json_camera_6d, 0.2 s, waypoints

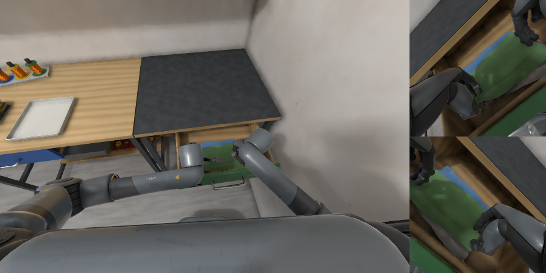R 160 100 722, 8 75 65, -23 -62 75, 22, tips 17 28 124, 25 66 125, 6 66 125, -13 40 67. L -31 134 701, 2 75 66, 8 66 -75, 22, tips 17 -27 124, 25 -66 125, 6 -67 125, -13 -40 67. Base. Head -3 57. Camera 1389, 0 -54 -84
{"right": {"position": [0.160, 0.100, 0.722], "rotation": [-0.971, 0.206, -0.122, -0.227, -0.625, 0.747], "gripper": 0.022, "thumb": [0.017, 0.028, 0.124], "index": [0.025, 0.066, 0.125], "middle": [0.006, 0.066, 0.125], "ring": [-0.013, 0.040, 0.067]}, "left": {"position": [-0.031, 0.134, 0.701], "rotation": [0.997, -0.066, 0.046, 0.078, 0.657, -0.750], "gripper": 0.022, "thumb": [0.017, -0.027, 0.124], "index": [0.025, -0.066, 0.125], "middle": [0.006, -0.067, 0.125], "ring": [-0.013, -0.040, 0.067]}, "base": [0.000, 0.000, 0.000], "head": [-0.051, 1.000]}

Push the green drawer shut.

{"right": {"position": [0.160, 0.098, 0.718], "rotation": [-0.971, 0.205, -0.125, -0.227, -0.615, 0.755], "gripper": 0.023, "thumb": [0.017, 0.027, 0.124], "index": [0.025, 0.067, 0.125], "middle": [0.006, 0.067, 0.125], "ring": [-0.013, 0.040, 0.067]}, "left": {"position": [-0.031, 0.130, 0.697], "rotation": [0.997, -0.066, 0.038, 0.072, 0.644, -0.762], "gripper": 0.022, "thumb": [0.017, -0.027, 0.124], "index": [0.025, -0.066, 0.125], "middle": [0.006, -0.067, 0.125], "ring": [-0.013, -0.041, 0.067]}, "base": [0.000, 0.000, 0.000], "head": [-0.050, 1.000]}
